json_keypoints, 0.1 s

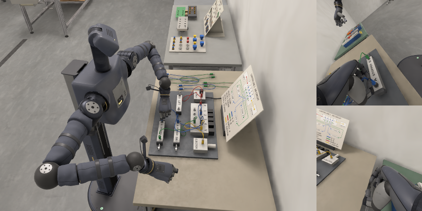R 439 -301 243, -6 34 -94, 98 18 0, 12, tips 17 28 106, 17 66 108, 6 44 74, -10 40 66, -21 39 59. L 277 185 82, -2 -8 -100, -27 96 -7, 0, tips 18 -37 104, 19 -56 106, 7 -45 62, -10 -43 56, -22 -42 51. Base. Camera 649 -961 1250, -24 71 -66, 96 29 -4
{"right": {"points": [446.0, -341.4, 355.4, 423.2, -303.8, 242.6, 454.6, -298.2, 242.7], "thumb": [17.1, 27.9, 106.5], "index": [17.4, 66.0, 108.1], "middle": [6.5, 43.7, 74.3], "ring": [-10.0, 40.3, 66.2], "little": [-21.0, 39.2, 59.3]}, "left": {"points": [279.2, 194.1, 201.4, 274.6, 194.2, 81.0, 279.9, 175.0, 82.5], "thumb": [17.6, -37.1, 103.7], "index": [19.0, -56.1, 106.0], "middle": [6.7, -45.3, 62.3], "ring": [-9.9, -42.9, 55.6], "little": [-22.0, -42.1, 50.9]}, "base": [0.0, 0.0, 0.000]}

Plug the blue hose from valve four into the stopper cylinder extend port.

{"right": {"points": [447.3, -340.8, 355.3, 424.4, -303.2, 242.5, 455.8, -297.7, 242.5], "thumb": [17.1, 28.4, 106.6], "index": [17.4, 65.9, 108.0], "middle": [5.7, 43.7, 74.0], "little": [-20.7, 39.2, 59.3]}, "left": {"points": [278.9, 195.3, 191.5, 273.3, 196.2, 71.2, 278.7, 176.9, 72.5], "thumb": [18.3, -42.6, 102.9], "index": [19.8, -50.4, 104.7], "middle": [6.7, -44.5, 63.0], "ring": [-10.2, -42.3, 55.8], "little": [-21.7, -42.1, 51.0]}}
